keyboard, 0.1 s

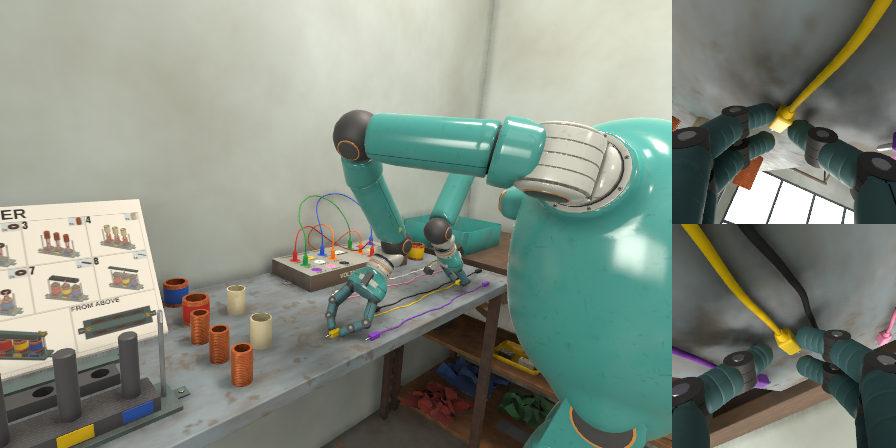R 395 390 1104, 48 73 48, -39 -31 87, 16, tips 0 -17 145, 12 17 147, -12 17 146. L 27 393 763, -54 72 -43, 82 32 -48, 8, tips 0 11 144, 12 -14 147, -12 -14 147. Base. Camera 411, 1 21 98, 100 -5 0

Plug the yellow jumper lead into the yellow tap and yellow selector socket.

R> a1 f1 x8 index 0 -1 0 middle 0 -1 0 L> x5 thumb 0 -2 0 index 0 -1 0 middle 0 2 0
